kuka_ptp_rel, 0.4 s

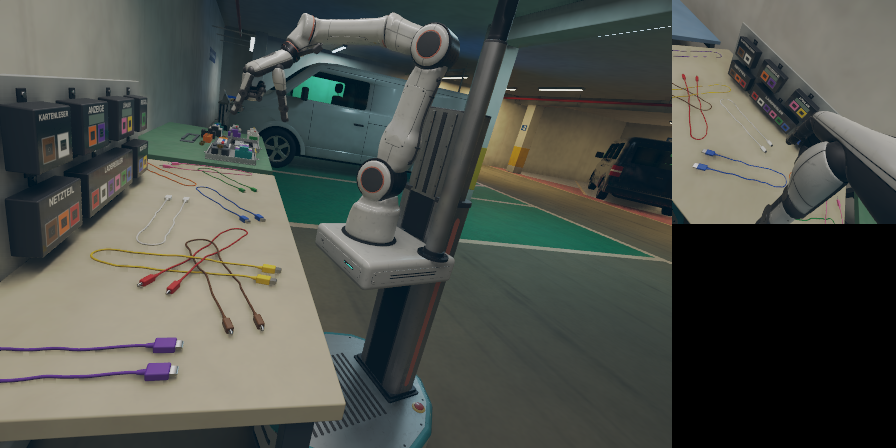R joints 63 -16 110 10 85 -95, 351 -291 1144, 0 0 -100, 100 0 0, 97, tips 21 -16 175, 22 143 178, 9 62 105, -14 57 94, -30 56 85. Torso joints 448. Base. Camera 690 812 1210, -50 -81 -31, -86 47 18

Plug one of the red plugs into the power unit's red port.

PTP_REL {A1 -7.16, A2 0.47, A3 1.58, A4 0.18, A5 0.04, A6 -0.26}
GRIP(79.7)
SET_thumb({thumb_x 0.2, thumb_y 13.8, thumb_z 1.2})
SET_index({index_x -0.1, index_y -15.2, index_z 1.5})
